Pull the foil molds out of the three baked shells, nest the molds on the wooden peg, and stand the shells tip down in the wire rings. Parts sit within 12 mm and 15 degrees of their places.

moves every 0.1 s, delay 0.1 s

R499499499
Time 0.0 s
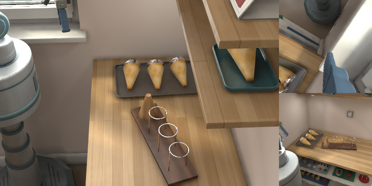C540 R413752671500600499470501596090e368613631

R499499493
R500499482
R502498472500499501500
R505498465499496502500
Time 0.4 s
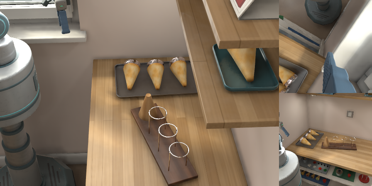C540 R413752667499600499470501595090e367613629

R512496467498490506500
R520493474497482510500
R533487487499476513500
R543482499503472514500
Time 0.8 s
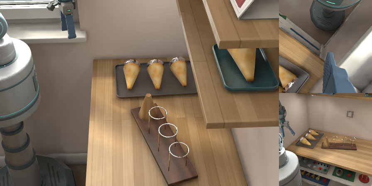C540 R419750655489599496453498589090e370613626

R551479508509470512500
R555477514514470509500
R557476518519470506500
R557476520522470504500
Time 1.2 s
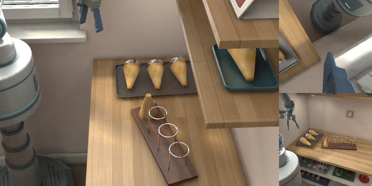C540 R441741659473596503424477560090e386618629

R554477519523470502500
R550478517523471499500
R542480513521474498500
R532484509517479498500
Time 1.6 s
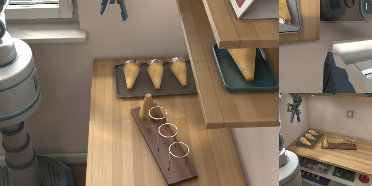C540 R464732666466592521408463514090e403627630

R519490506510487498500
R507495503505495498500
R500498501501499499500
R498499500
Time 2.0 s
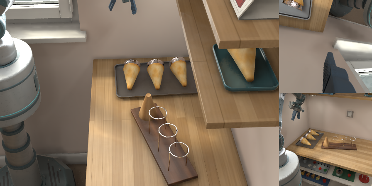C540 R471729668463589527407464494090e410631630

hold
B503496500
B511485500
B520472500
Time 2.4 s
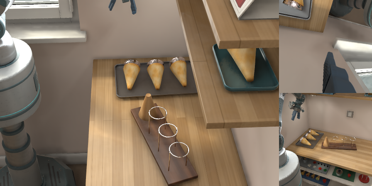C540 R472729668464589526407464494090e410631629

B526465500
B525465499
B519474499
B509487500
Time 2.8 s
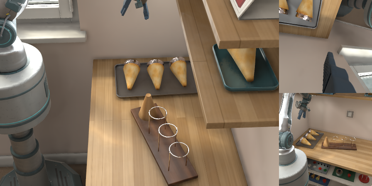C540 R487730657463589527407463494090e423632620

hold
hold
hold
hold
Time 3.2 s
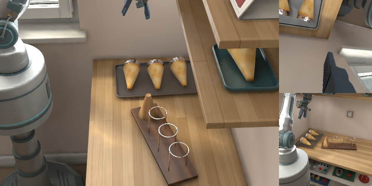C540 R486729657464589526407464494090e425631618

hold
hold
hold
R498499500
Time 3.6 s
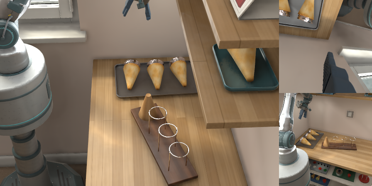C540 R487729656463589526407464494090e426631618

R499502500
R499506500e503510501
R499512500e503516501
R499517499e502521501
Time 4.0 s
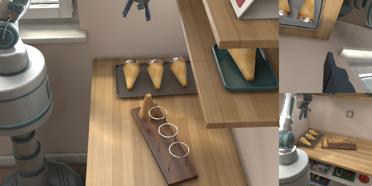C540 R487731656464589526407464494090e426632618

R499520499e503523501
R499525499e504525501
R499525500e504525501
R499522500e503524501
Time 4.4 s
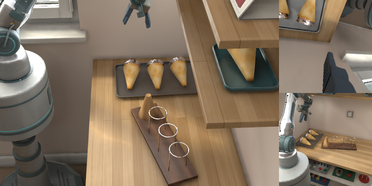C540 R487741656463589526407464494090e427641618

R498519500e502523501
R498519500e502523501
R498520500e503524501
R499522500e503524501
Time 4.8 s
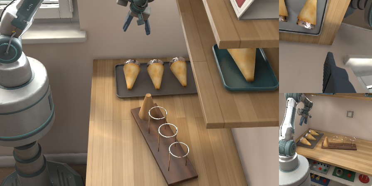C540 R487750656464589526407464494090e427650618

R499520500e503524501
R499520499e503524501
R499519499e502524500
R499521499e502524501
